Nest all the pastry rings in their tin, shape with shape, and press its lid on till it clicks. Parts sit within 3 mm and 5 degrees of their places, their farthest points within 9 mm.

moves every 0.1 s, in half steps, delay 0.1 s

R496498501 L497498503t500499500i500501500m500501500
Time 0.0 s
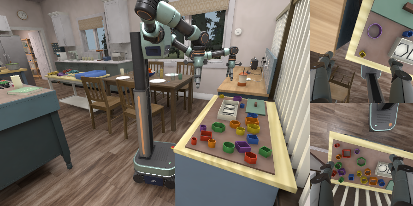C522 R559556472500600500524500597126t500425646i512574647m488574647e493460444 L666581601500600500476500403126t500575645i512426647m488426647e589529620

L495504503500506500500t500491500i500509500m500509500
L490516503500514500500t500488500i500512500m500512500
L484528502500524500500t500489500i500511500m500511500
L478538504500532500500t500492500i500511500m500511500
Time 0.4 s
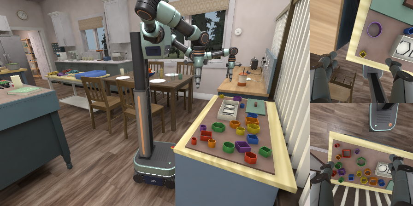C522 R559556471500600500524500597126t500425646i512574647m488574647e493460444 L665583601500600500470500405112t500565646i512436647m488436647e588530620

L476544504498538499500t500493500i500511500m500511500
L474546505498540499500t500494500i500511500m500511500
L474546505500540500500t500494500i500511500m500511500
L476546504500538500500t500494500i500511500m500511500
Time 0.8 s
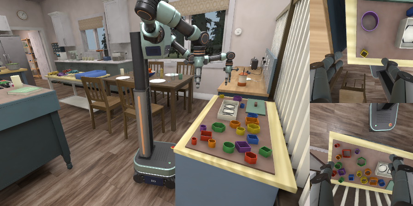C522 R559556472500600500524500597126t500425646i512574647m488574647e493460444 L660594602500600500442500418089t500556646i512450647m488450647e582538621

L476546504500540500500t500493500i500511500m500511500
L476546504500540500500t500492500i500511500m500511500
L476546504500540500500t500491500i500512500m500512500
L476548504500540500500t500491500i500511500m500511500
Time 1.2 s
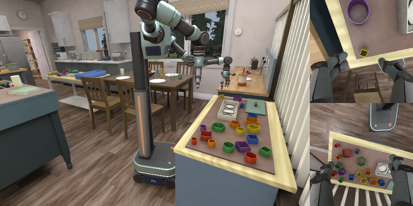C522 R559556471500600500524500597126t500425646i512574647m488574647e493460444 L656603602500600500424500435071t500549646i512461647m488461647e579541622

L478542504500536500500t500491500i500505500m500505500
L480534503500528500500t500491500i500504500m500504500
L488526503499518498500t500489500
L492522502t500492498i500509498m500509498
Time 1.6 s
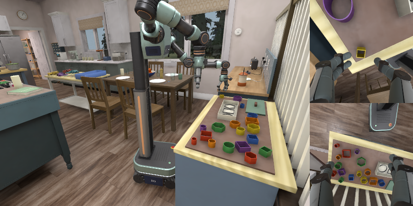C522 R559556471500600500524500597126t500425646i512574647m488574647e493460444 L652611602500600500411500455052t500538646i512469647m488469647e576545622

L497516503t500497500i500501500m500501500
L499510502t500492498i500505499m500505499
Lt500499501i500497501m500497501
Lt500499500
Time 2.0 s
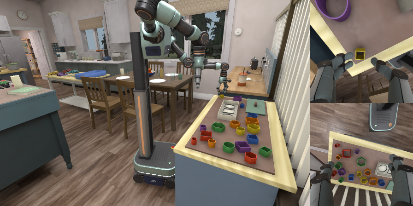C522 R559556471500600500524500597126t500425646i512574647m488574647e493460444 L652615602500600500410500456039t500530645i512474646m488474646e575545622

hold
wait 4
L497498505
hold
hold
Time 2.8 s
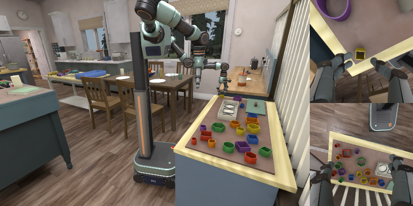C522 R559556471500600500524500597126t500425646i512574647m488574647e493460444 L652615602500600500410500456042t500530645i512471647m488471647e575545622

hold
L499516504t500495500i500506500m500506500
L500534506500502500500t500488500i500512500m500512500
L500540506
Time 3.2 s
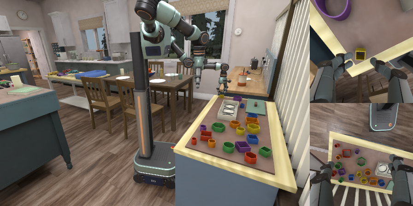C522 R559556471500600500524500597126t500425646i512574647m488574647e493460444 L652618603500600500410500457034t500526645i512475647m488475647e576545623

L499528504t500497499i500504499m500504499
L499516502t500499500i500502499m500502499
Lt500495499i500504499m500504499
Lt500490497i500507498m500507498
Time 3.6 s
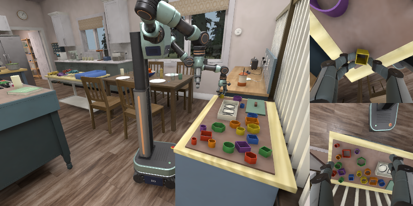C522 R559556471500600500524500597126t500425646i512574647m488574647e493460444 L652622603500600500410500457024t500522645i512480647m488481646e577544622

L499496502t500488496i500509497m500509497
L499484502i500510497m500507498
L497466503i500512497m500503499
L492442502500508500500i500512496m500501500
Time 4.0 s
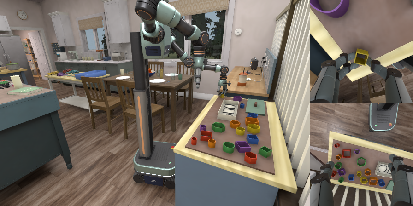C522 R559556471500600500524500597126t500425646i512574647m488574647e493460444 L652620603500600500410500457018t500518645i512480647m488487645e577544622

L488430503500516500500
L485444504500518500500
L483468505501516502500
L486488504501510502500
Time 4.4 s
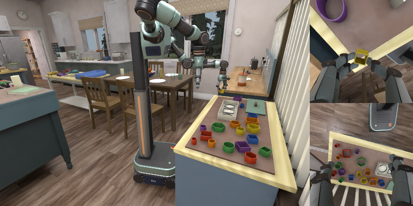C522 R559556471500600500524500597126t500425646i512574647m488574647e493460444 L650609603501600500406501466018t500518645i512480647m488487645e573547623

hold
hold
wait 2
B500500499
B502498492
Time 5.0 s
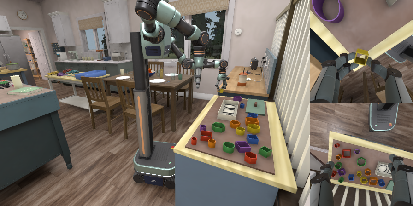C522 R559556471500600500524500597126t500425646i512574647m488574647e493460444 L649608603500600500405500469018t500518645i512480647m488487645e572548623

B506494478
B511490461
B515486447
B518483437
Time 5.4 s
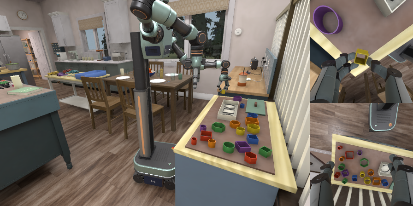C522 R552555464500600500531500595126t500425646i512574647m488574647e483460441 L652608589500600500403500477018t500518645i512480647m488487645e578548611

R497500497 B519480431
B520479427
B519480427
B518482432
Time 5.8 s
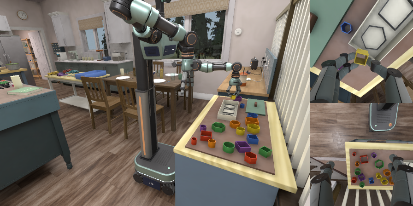C522 R536556446500600500547500588126t500425646i512574647m488574647e465460436 L656608551500600500400500494018t500518645i512480647m488487645e586548590

B515484441
B512488455
L502500506498500501500 B508492469
B504497487
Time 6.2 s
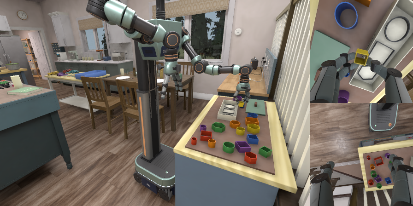C522 R516556432500600501562499579126t500425646i512574647m488574647e445460435 L652608515500600501401500511018t500518645i512480647m488487645e590548566

hold
hold
L499498504
hold
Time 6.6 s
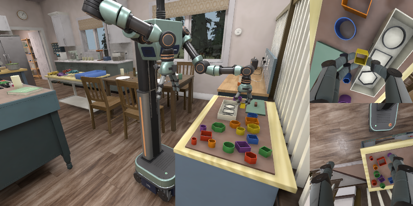C522 R513555432500600500563500577126t500425646i512574647m488574647e442460435 L652608511500600500401500513018t500518645i512480647m488487645e591548563

Li500513495m500500501
hold
hold
hold
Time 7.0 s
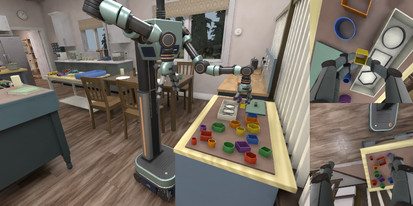C522 R513556431500600500563500577126t500425646i512574647m488574647e443460435 L651608511500600500401500513018t500519645i512480647m488486646e590548563

L482498517500512500500
L462500528500524500500
L444500539500532500500
L439500543500532500500
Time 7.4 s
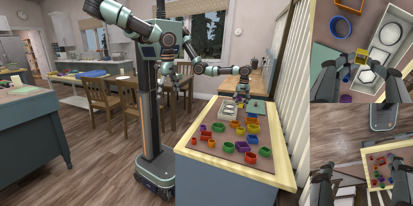C522 R513556431500600500563500577126t500425646i512574647m488574647e442460435 L647609514500600500403500524018t500519645i512480647m488486646e584554567

L439506543500532500500
L450512538500530500500
L467514525500522500500
L483512515500514500500
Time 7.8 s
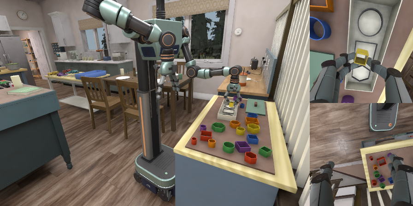C522 R513555431500600500563500577126t500425646i512574647m488574647e443460435 L635610522500600500410500545018t500519645i512480647m488486646e574560574

L493508506501508502500
L499504502
L501502502
hold
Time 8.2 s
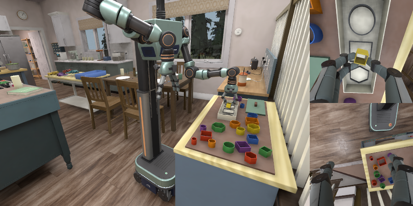C522 R513556431500600500563500577126t500425646i512574647m488574647e443460435 L634612523500600500413500549018t500519645i512480647m488486646e573560574

hold
L505510511498486494500
L508522516497474490500
L506534515496472493500
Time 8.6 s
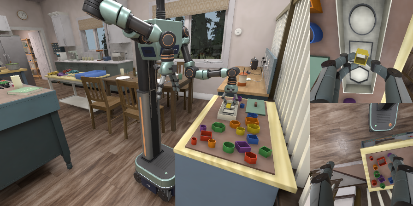C522 R513556431500600500563500577126t500425646i512574647m488574647e443460435 L634613523501600500411501546018t500519645i512480647m488486646e573560575

L502536508497480497500
L499530502499488498500
L499520502
hold
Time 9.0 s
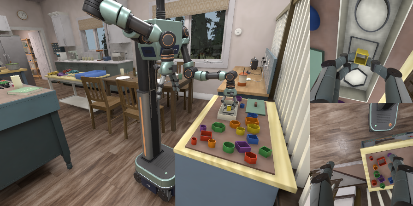C522 R513555431500600500563500577126t500425646i512574647m488574647e443460435 L635620525505600499405505532018t500519645i512480647m488486646e571561577

L499502502
hold
hold
L501500502t500496499i500507498
Lt500499500i500501500
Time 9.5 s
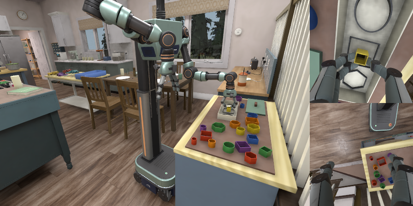C522 R513555431500600500563500577126t500425646i512574647m488574647e443460435 L635621525505600499405505531018t500519645i512480647m488486646e571561577

Lt500502500i500499500m500498500
Lt500503500i500497500m500497500
Lt500504500i500496500m500495500
L501492502501502502500t500508500i500492499m500488500
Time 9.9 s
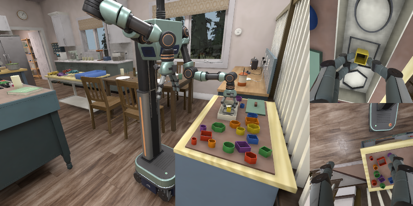C522 R513556431500600500563500577126t500425646i512574647m488574647e443460435 L635621525505600499405505531023t500521645i512478647m488485646e571561577

L503466505502508506500t500508500m500487500
L510442508500516508500i500495500
L517446510500528506500i500498500
L521470511501536504500t500502500
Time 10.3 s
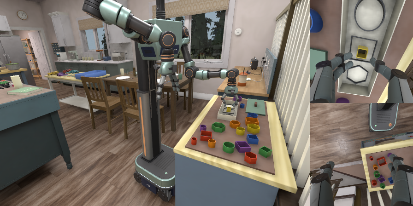C522 R513556431500600500563500577126t500425646i512574647m488574647e443460435 L636614525501600499408501539041t500529645i512471646m488472646e574560577

L526488514501540502500
L531496517500538500500
L534500518500538500500
L534498518500540500500
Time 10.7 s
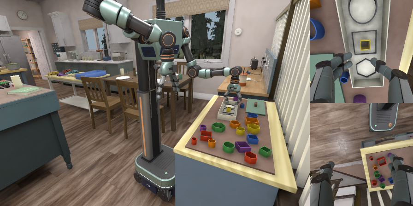C522 R513556431500600500563500577126t500425646i512574647m488574647e443460435 L642612528500600500422500563043t500530645i512470646m488471646e579559578

L534498518500540500500
L534498518500540500500
L535498516499540498500
L533498516499538498500
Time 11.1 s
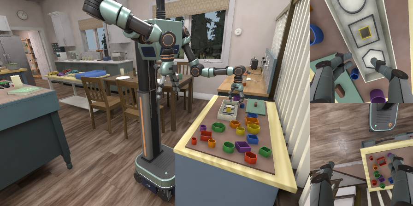C522 R513555431500600500563500577126t500425646i512574647m488574647e443460435 L650612532500600500447500585043t500531645i512470646m488471646e587556580

L531498517500538500500
L534498518500538500500
L534500518500540500500
L533498516500540500500
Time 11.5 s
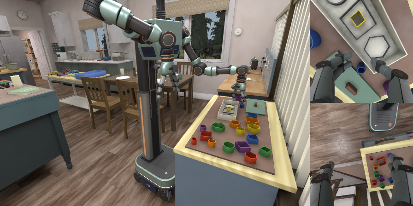C522 R513555431500600500563500577126t500425646i512574647m488574647e443460435 L656612535500600500468500595043t500531645i512470646m488471646e591554581

L534498518500540500500
L534498518499540498500
L534498518500540500500
L531500517500538500500
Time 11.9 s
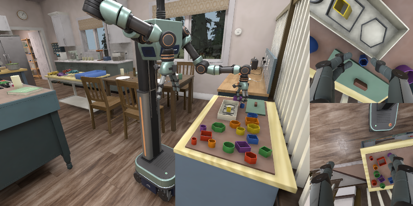C522 R513555431500600500563500577126t500425646i512574647m488574647e443460435 L663612538500600500497500600043t500531645i512470646m488471646e596551582

L526510514500536500500
L519518511499534498500
L510516506499522498500
L503508503500510500500
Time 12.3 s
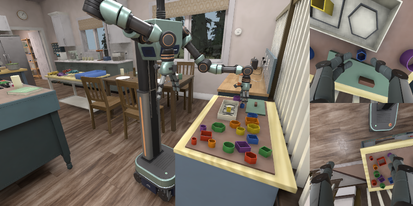C522 R513555431500600500563500577126t500425646i512574647m488574647e443460435 L669615540500600500523500597043t500531645i512470646m488471646e601548581

hold
hold
hold
hold
L501518502t500497500i500504500m500503500
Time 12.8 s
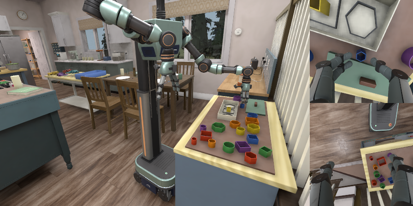C522 R513555431500600500563500577126t500425646i512574647m488574647e443460435 L669615540500600500524500597043t500531645i512470646m488471646e601548581

L500536500t500489500i500512500m500511500
L500540500
L500530500t500499500i500501500m500500501
L501516502t500496499i500503499m500503499
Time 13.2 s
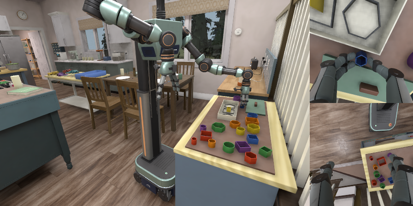C522 R513555431500600500563500577126t500425646i512574647m488574647e443460435 L669622540500600500524500597025t500522645i512480647m488479646e602547579

Lt500492497i500506498m500505498
Lt500488497i500509498m500509498
L499494502m500508498
L499482502t500492498
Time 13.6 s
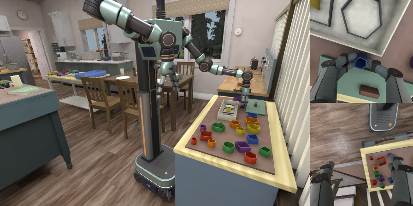C522 R513555431500600500563500577126t500425646i512574647m488574647e443460435 L669623540500600500524500597021t500519644i512482646m488479646e602547579

L499466502t500494498i500505499
L493444504498492501500t500495498i500503499m500507498
L485430506498484501500
L456444513500480500500
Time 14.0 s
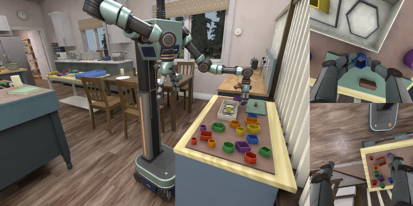C522 R513556431500600500563500577126t500425646i512574647m488574647e443460435 L668613540500600499519501598022t500520644i512482646m488480646e600549582

L426470519500480500500t500493498i500504499m500507498
L407496522500478500500t500492498i500505499m500508498
L410508521500480500500t500491497i500506498
L432514518501484502500m500509498
